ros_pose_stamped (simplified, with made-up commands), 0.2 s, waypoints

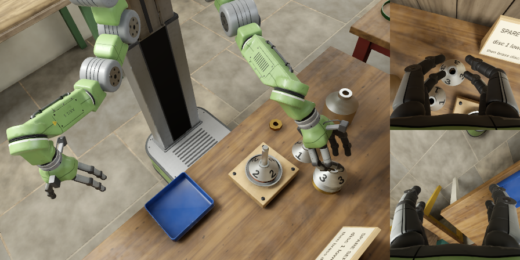R 299 -555 158, 0 0 -100, 59 81 0, 126, tips 18 -74 147, 18 74 147, -18 74 147, -18 -74 147. L 760 23 147, 62 16 -77, 26 -97 0, 37, tips 19 27 147, 18 -26 147, -18 -27 147, -18 27 147. Base. Camera 889 -471 943, -50 29 -81, 66 74 -14
right_pose: {position: {x: 0.2994, y: -0.5552, z: 0.1578}, orientation: {x: -0.309, y: -0.951, z: 0.000, w: 0.002}}
right_gripper: {position: 0.1261}
right_thumb: {thumb_x: 0.0184, thumb_y: -0.0739, thumb_z: 0.1467}
right_index: {index_x: 0.0184, index_y: 0.0737, index_z: 0.1467}
right_middle: {middle_x: -0.0184, middle_y: 0.0737, middle_z: 0.1467}
right_ring: {ring_x: -0.0184, ring_y: -0.0737, ring_z: 0.1467}
left_pose: {position: {x: 0.7597, y: 0.0229, z: 0.1466}, orientation: {x: -0.932, y: -0.122, z: -0.339, w: 0.044}}
left_gripper: {position: 0.0371}
left_thumb: {thumb_x: 0.0186, thumb_y: 0.0267, thumb_z: 0.1467}
left_index: {index_x: 0.0184, index_y: -0.0264, index_z: 0.1466}
left_middle: {middle_x: -0.0184, middle_y: -0.0267, middle_z: 0.1469}
left_ring: {ring_x: -0.0184, ring_y: 0.0265, ring_z: 0.1468}
base: {forward: 0.0000, left: 0.0000, turn_left: 0.000}

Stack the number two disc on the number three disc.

right_pose: {position: {x: 0.2990, y: -0.5556, z: 0.1577}, orientation: {x: -0.302, y: -0.953, z: 0.001, w: 0.004}}
right_index: {index_x: 0.0184, index_y: 0.0736, index_z: 0.1467}
right_middle: {middle_x: -0.0184, middle_y: 0.0736, middle_z: 0.1467}
right_ring: {ring_x: -0.0184, ring_y: -0.0736, ring_z: 0.1467}
left_pose: {position: {x: 0.7297, y: -0.0018, z: 0.1817}, orientation: {x: -0.933, y: -0.113, z: -0.339, w: 0.042}}
left_gripper: {position: 0.0373}
left_thumb: {thumb_x: 0.0186, thumb_y: 0.0263, thumb_z: 0.1466}
left_index: {index_x: 0.0184, index_y: -0.0261, index_z: 0.1469}
left_middle: {middle_x: -0.0184, middle_y: -0.0265, middle_z: 0.1470}
left_ring: {ring_x: -0.0184, ring_y: 0.0270, ring_z: 0.1469}
base: {forward: -0.0001, left: -0.0004, turn_left: 0.000}
